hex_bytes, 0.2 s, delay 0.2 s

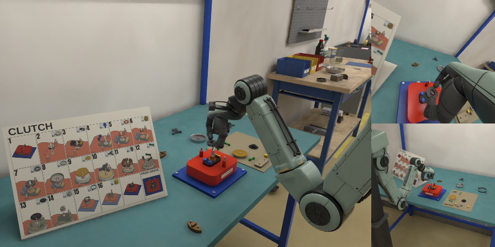R 105 435 856, -12 99 -1, -24 -2 97, 16, tips 23 32 129, 23 80 131, 8 54 76, -13 52 67. Base. Camera 587, 1 39 92, 100 -3 0

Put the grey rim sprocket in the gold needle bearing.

7BF86287C8037FD7E7FE6800800800800800800800800800800800800800800800
